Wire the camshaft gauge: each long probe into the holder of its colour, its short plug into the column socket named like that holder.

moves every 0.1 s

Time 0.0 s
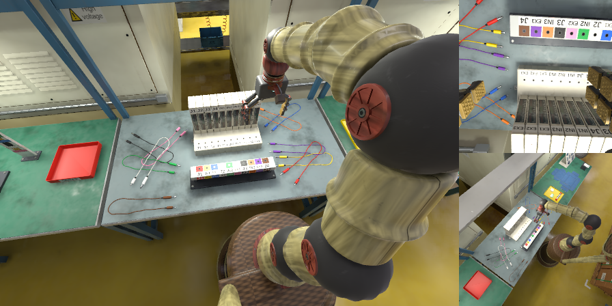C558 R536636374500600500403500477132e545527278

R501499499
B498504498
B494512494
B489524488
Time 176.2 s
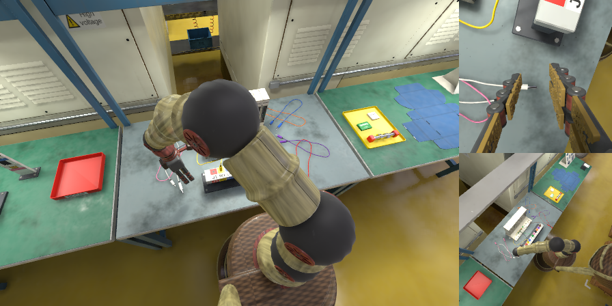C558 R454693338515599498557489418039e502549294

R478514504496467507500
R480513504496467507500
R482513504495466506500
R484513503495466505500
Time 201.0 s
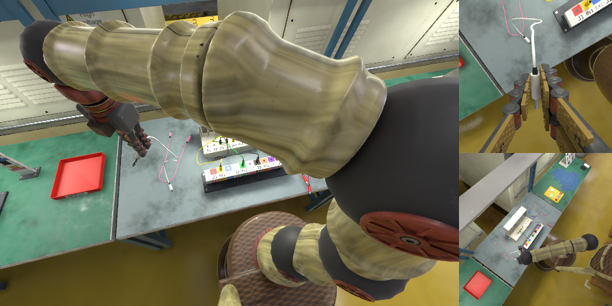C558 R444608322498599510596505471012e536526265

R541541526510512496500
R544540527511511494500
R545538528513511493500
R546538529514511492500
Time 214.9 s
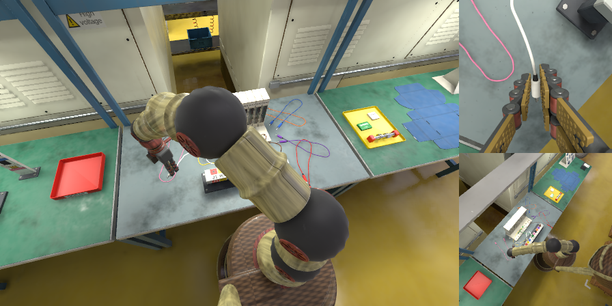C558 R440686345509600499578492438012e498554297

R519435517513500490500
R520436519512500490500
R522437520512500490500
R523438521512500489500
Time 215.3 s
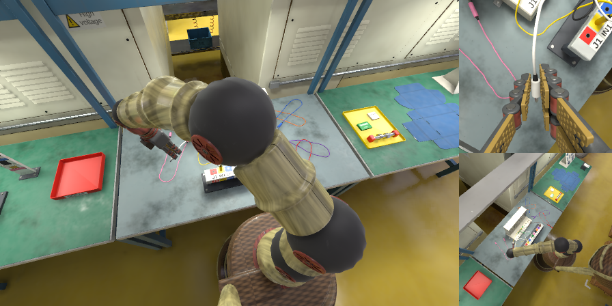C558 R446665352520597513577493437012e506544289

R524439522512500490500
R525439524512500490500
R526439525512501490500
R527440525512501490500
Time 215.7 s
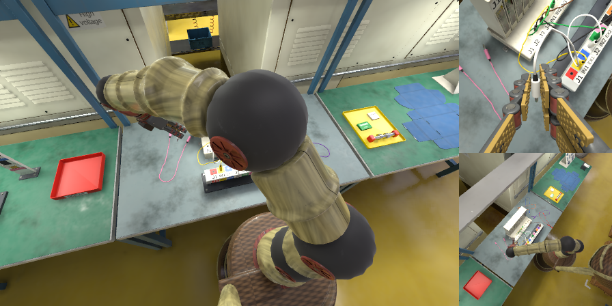C558 R457638362534589530576493435012e512538284

R527441527512501490500
R528442528512501489500
R528443529512501489500
R528444530513502489500
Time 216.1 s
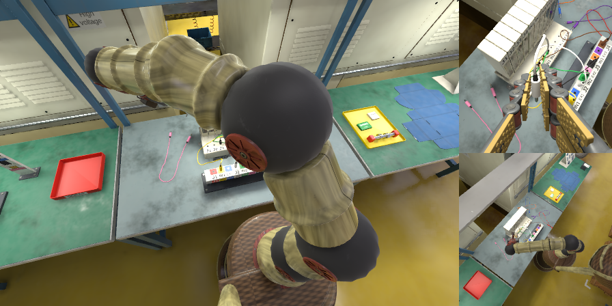C558 R467616374545578543574493434012e516535282

R530445531513502488500
R531447533514502487500
R533453538516503485500
R533464540518504484500
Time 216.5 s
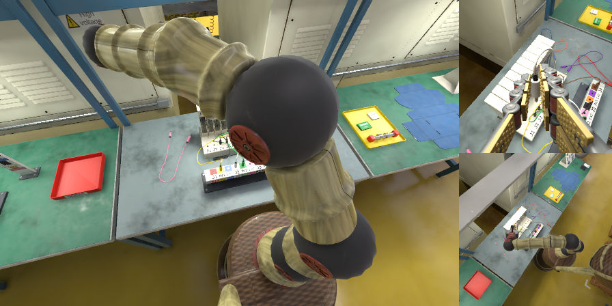C558 R479596388560559554570493429012e517534283

R527497535517505484500
R518531525515506485500
R507557513511506489500
R500564503508505493500
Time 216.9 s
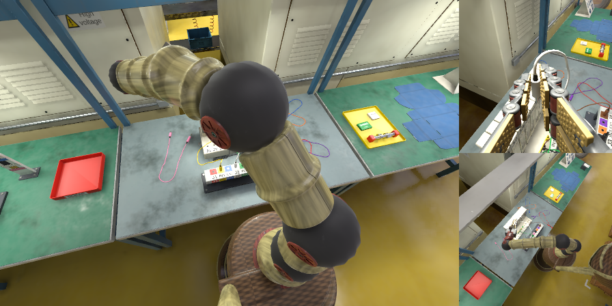C558 R485610397573538557563495423012e509541291

R497565496505504496500
R497564493504504497500
R497564493503504499500
R496565493502504499500
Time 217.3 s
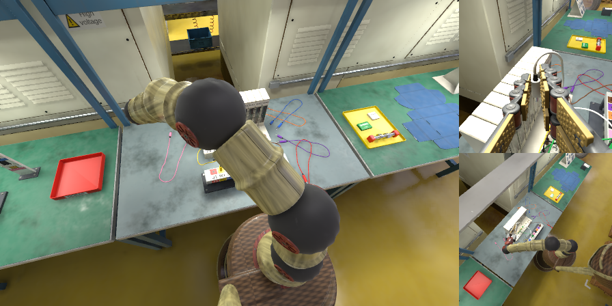C558 R483633395577532555559497419012e498553300

R496565493502504499500
R496565493502503498500
R497564493502503498500
R498564493502503498500
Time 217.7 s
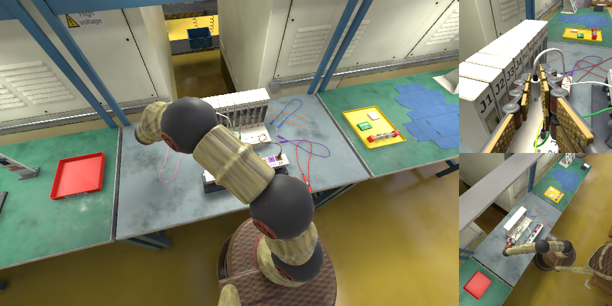C558 R481663392581527551554498416012e486569308

R498564494503504498500
R498563495503504498500
R499559496502503497500
R500552496502503497500
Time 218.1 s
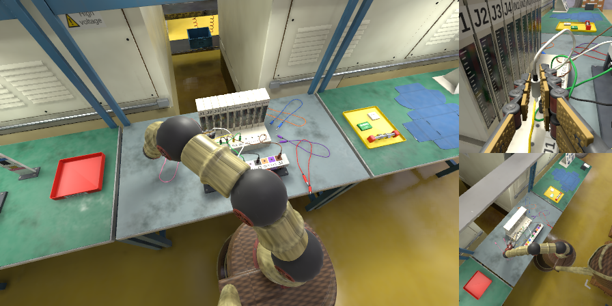C558 R480688391585521548549498413012e476590315

R502539497502502498500
R502526498502501499500
R502512499
hold
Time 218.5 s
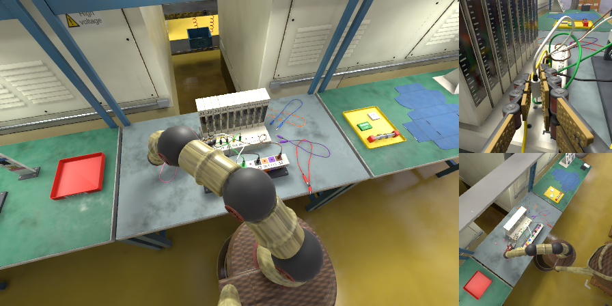C558 R481698390587518547547499412012e472602318

hold
Re501510499
hold
hold
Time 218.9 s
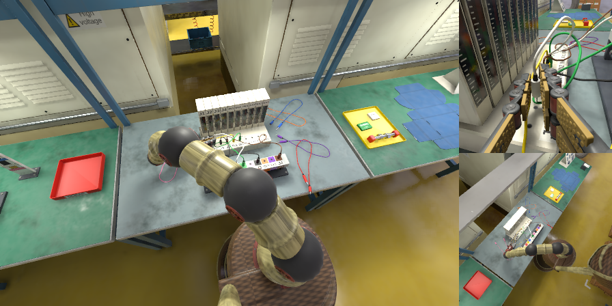C558 R480698390586519547547499412012e472603317

hold
R499503499
R498506499
R499506500
R502503500
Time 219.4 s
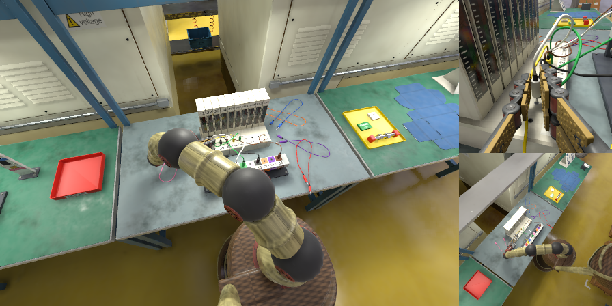C558 R479701390587519546547499412012e471605318

R503502500
R503501500
R502502500
R502503499
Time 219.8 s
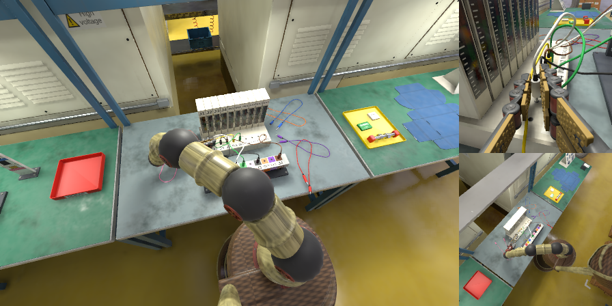C558 R480702391586519547547499412012e471606318

hold
hold
R501499500500500500500
hold
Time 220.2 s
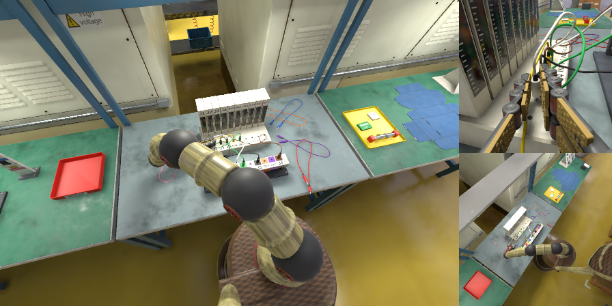C558 R480703391587519547548499412012e471607318

hold
R502500499
R502502499
R502505499
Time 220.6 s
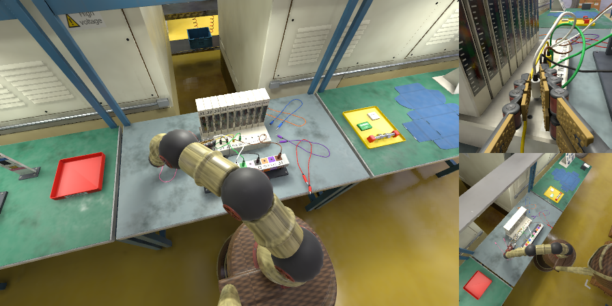C558 R480703391587518547547499412012e471607319

R501508500
R502510500
R502512500
R502511500
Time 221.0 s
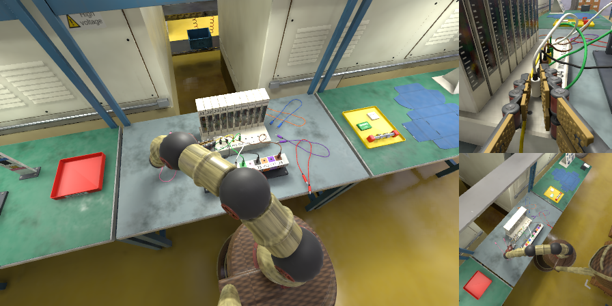C558 R479705392587517546547500412013e470610320

R502510500499500502500
hold
hold
hold
R502502500
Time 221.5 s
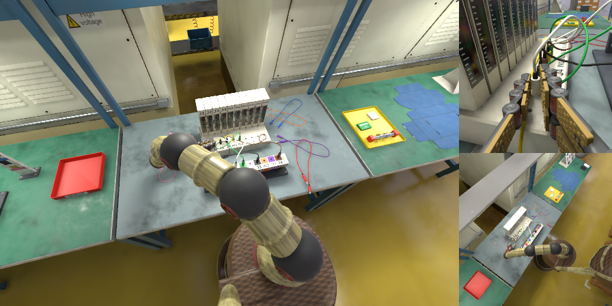C558 R479706392587516546547500412012e469612321

R502498500
R502497500
hold
hold
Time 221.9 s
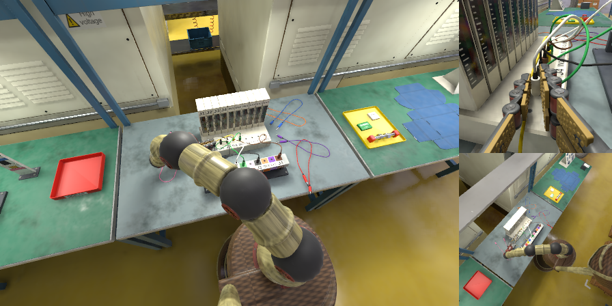C558 R480706391587518546547499412012e470609319

R502498500501500500511
hold
hold
hold
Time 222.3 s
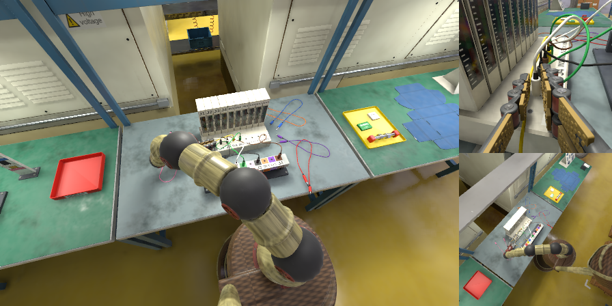C558 R480706391587518546547499412019e470610319

hold
hold
hold
hold
R498496497
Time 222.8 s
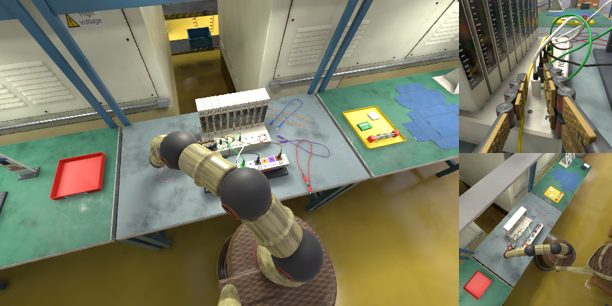C558 R480706391587518546547500412023e470610319

R493491494
R489482493
R488471493
R491466493499504503516
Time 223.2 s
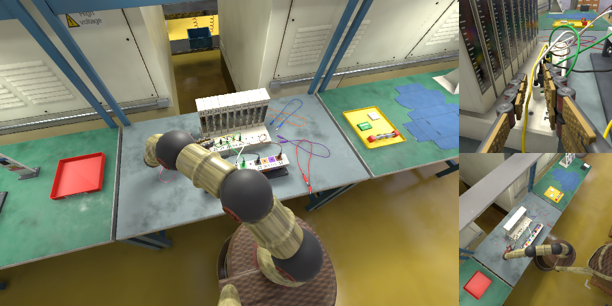C558 R476698388587518546547500412023e470605316

R495470494496511508500
R499473494495519513500
R503472494495525517500
R507469493497528518500
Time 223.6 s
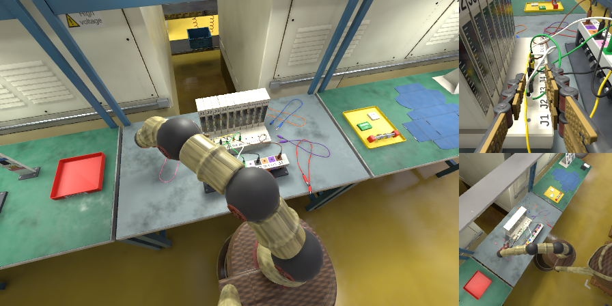C558 R475687386591537520522500402031e474595318

R512468492498529519500
R516469490500530518500
R520470490502530517500
R523472490504531516500
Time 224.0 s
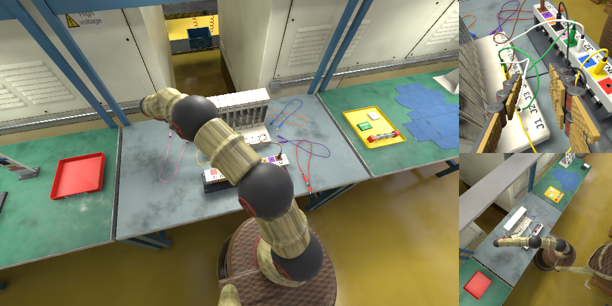C558 R480677382582556490487502401039e485583324

R526473490506531515500
R530475490507532514500
R533476490508532513500
R535478490509532511500
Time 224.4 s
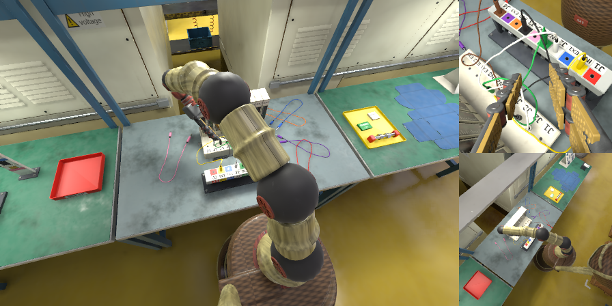C559 R492666378556574463441504419039e502568325

R537479489510532509500
R538481489510532508500
R539483490511532507500
R541486490511532505500
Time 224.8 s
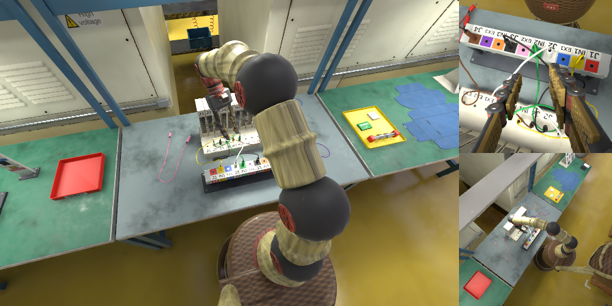C558 R506660374528585456412506454039e520555318

R543487490510532503500
R544489489510531502500
R544491490510531501500
R544494489510532500500
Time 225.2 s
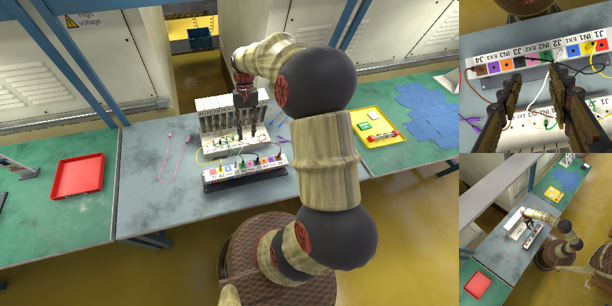C558 R523656370507592461400507498039e535545307

R545496490510532499500
R545499490509532498500
R545501490508532497500
R544503490508532497500
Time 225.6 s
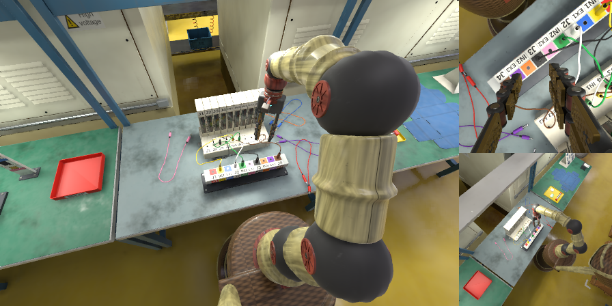C558 R539657368495596471408506538039e545540295

R544505490508533496500
R543507490507533495500
R542509490506532495500
R540511490506532495500
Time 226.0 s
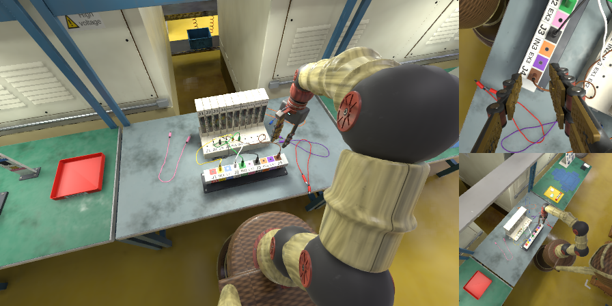C558 R558661364489598486439504579039e550538286

R539513490505533494500
R538516490504533494500
R536518491504533494500
R535520492504532494500
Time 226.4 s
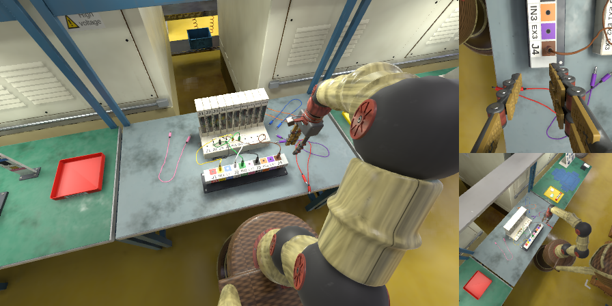C558 R573668360492600497483502598039e553538281

R533522491503532493500
R531525491502533493500
R528526492501533493500
R526528493501533494500
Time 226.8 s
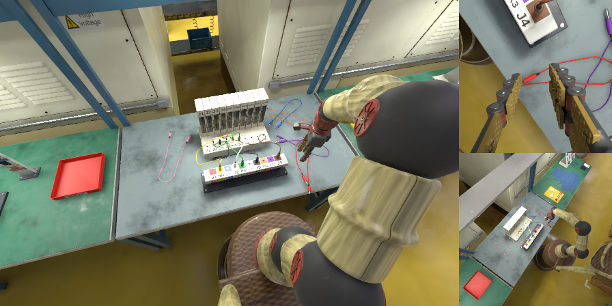C558 R586678357500600501529499596039e556540283

R524530493501533494500
R522532493500533494500
R519533493499533494500
R517534494498533494500
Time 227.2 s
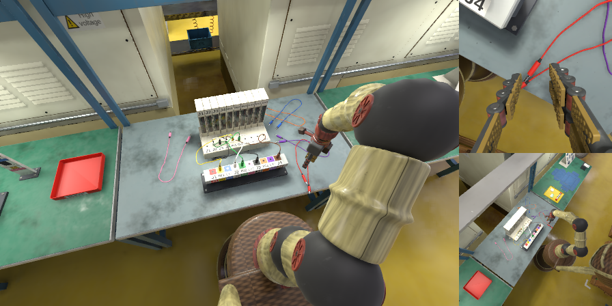C558 R595692355507600498569496572039e560545290

R514537494498533495500
R510537495498532495500
R507535495498529496500
R504529496498524497500
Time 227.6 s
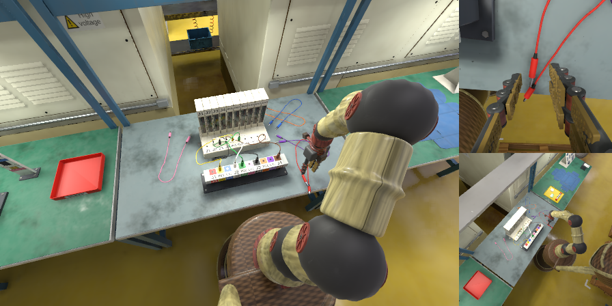C558 R599707353510599490593494536039e565554300

R502521497499518498500
R500512498499511499500
hold
hold
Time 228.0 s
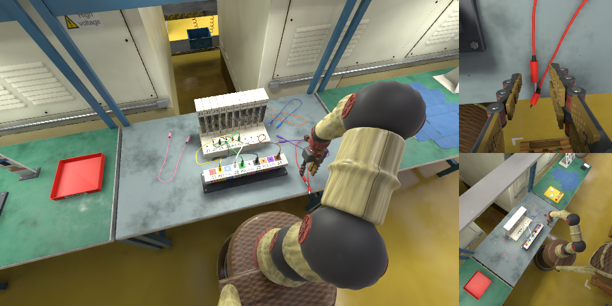C558 R599711352510599487597494523039e567558305

hold
hold
hold
R498499499
hold
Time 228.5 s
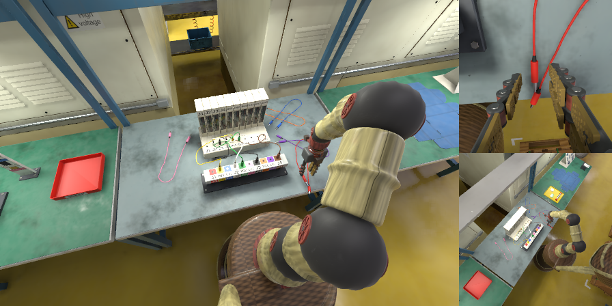C558 R599711352510599487597494524039e567558305

hold
hold
R499507500501502500482
R499515501501503499500
R500520500501503499500
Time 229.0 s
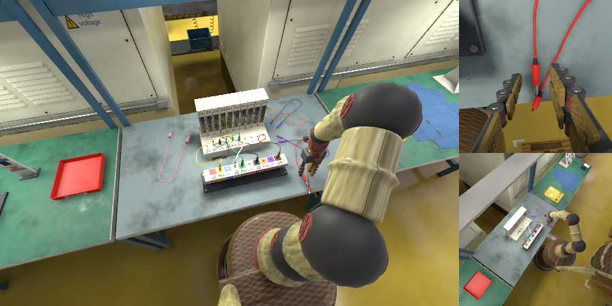C558 R599714353509599488597493522039e568560307

R501517499
R501514497501500500500
R501511496
R500507498
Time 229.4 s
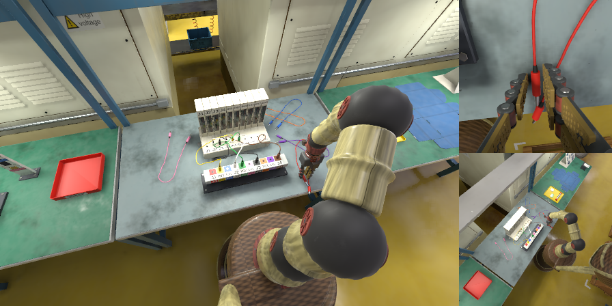C558 R599721352510599488598493521021e570564310

R500504498
R499501499
hold
R499500499500500500486
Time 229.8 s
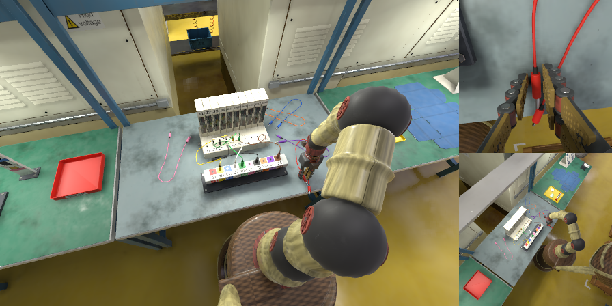C558 R600723352510599489598493521021e570565310

hold
hold
hold
hold
hold
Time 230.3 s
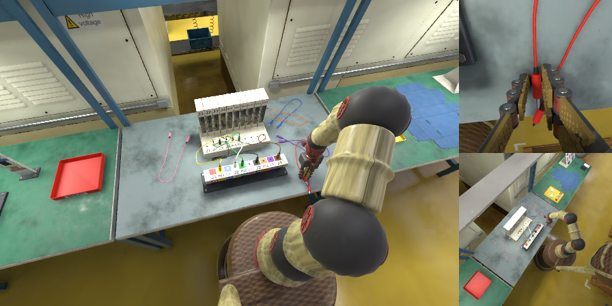C558 R599723352509599488598493521018e570565311

hold
hold
hold
hold
